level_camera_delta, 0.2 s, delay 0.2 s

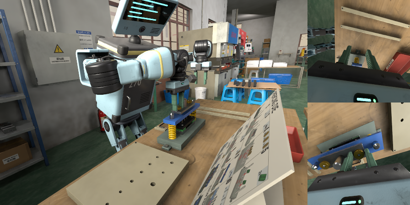R 97 219 658, 0 100 0, -69 0 -72, 36. L 278 165 946, 1 100 0, 80 -1 -60, 45. Base. Camera 377, -2 28 96, 100 6 0

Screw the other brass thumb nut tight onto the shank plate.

R500500500500395501500 L500500500500500500500 B500500500
